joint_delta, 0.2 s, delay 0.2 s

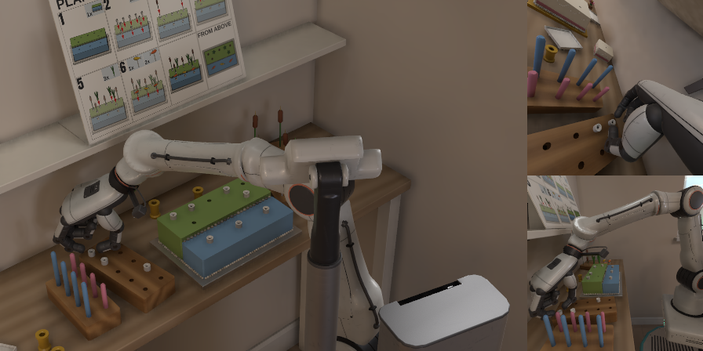R joints -29 10 97 -137 -48 134, 558 380 47, 11 0 -99, 37 93 4, 9, tips 24 45 155, 25 89 156, 9 62 105, -14 57 94, -30 55 84. Torso joints 301. Base. Camera -924 670 1292, 74 -35 -58, -43 -90 0

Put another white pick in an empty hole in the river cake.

R499500513504517485499t500502500i500497500m500500500r500500500l501500500 B500500500
